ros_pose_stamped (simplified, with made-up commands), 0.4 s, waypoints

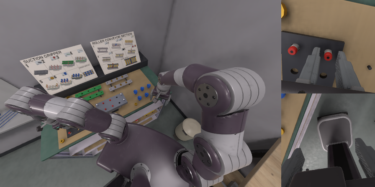R 347 36 1062, 0 0 -100, 0 -100 0, 94. L -27 621 891, 0 -1 -100, 61 79 0, 30. Base. Camera 5 30 1628, 51 21 -83, 38 -92 0
right_pose: {position: {x: 0.3473, y: 0.0362, z: 1.0623}, orientation: {x: 1.000, y: 0.000, z: 0.000, w: 0.001}}
right_gripper: {position: 0.0940}
left_pose: {position: {x: -0.0275, y: 0.6207, z: 0.8914}, orientation: {x: 0.323, y: 0.946, z: -0.003, w: 0.002}}
left_gripper: {position: 0.0298}
base: {forward: 0.0000, left: 0.0000, turn_left: 0.000}

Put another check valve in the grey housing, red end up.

right_pose: {position: {x: 0.3472, y: 0.0364, z: 1.0623}, orientation: {x: 1.000, y: 0.000, z: 0.000, w: 0.001}}
left_pose: {position: {x: -0.0277, y: 0.6211, z: 0.8917}, orientation: {x: 0.323, y: 0.946, z: -0.004, w: 0.002}}
left_gripper: {position: 0.0000}
